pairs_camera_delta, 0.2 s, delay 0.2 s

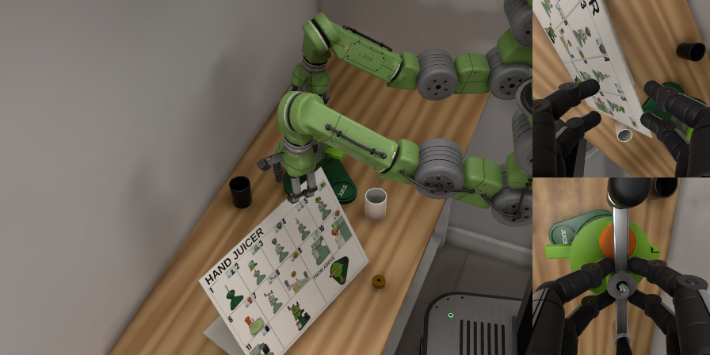R 98 -175 1890, -11 62 78, -92 -37 16, 11, tips 19 -13 146, 18 14 146, -18 13 146, -18 -14 146. L 58 16 1654, -4 57 82, -44 -75 49, 42, tips 18 29 147, 18 -29 147, -18 -29 147, -18 29 147. Base. Camera 1572, -8 -67 -74

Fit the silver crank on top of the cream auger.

R: position x=-1 y=-10 z=-12 rotation rx=+0.1 ry=+0.3 rz=+0.3 grip=+10 thumb thumb_x=+0 thumb_y=-7 thumb_z=+0 index index_x=+0 index_y=+6 index_z=+0 middle middle_x=+0 middle_y=+6 middle_z=+0 ring ring_x=+0 ring_y=-6 ring_z=+0 | L: position x=+61 y=+71 z=+28 rotation rx=-4.2 ry=-5.6 rz=-10.0 grip=+1 index index_x=+0 index_y=+0 index_z=+0 middle middle_x=+0 middle_y=+0 middle_z=+0 ring ring_x=+0 ring_y=+0 ring_z=+0 | base forward=+0 left=+0 turn_left=+0.0
